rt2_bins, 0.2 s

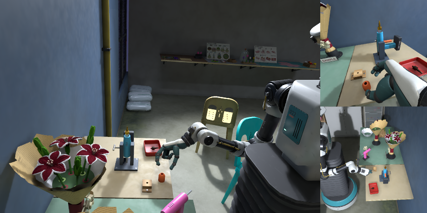R 455 -213 65, 33 59 -74, 87 -49 0, 48, tips 15 15 125, 24 78 126, 6 78 125, -10 40 66, -21 39 59. Base. Camera 602 582 697, -12 -91 -39, -99 10 7

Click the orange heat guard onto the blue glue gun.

0 130 132 120 128 128 128 133 128 131 128 128 127 128 128 127 128 128 128 128 128 128 128 128 128 128
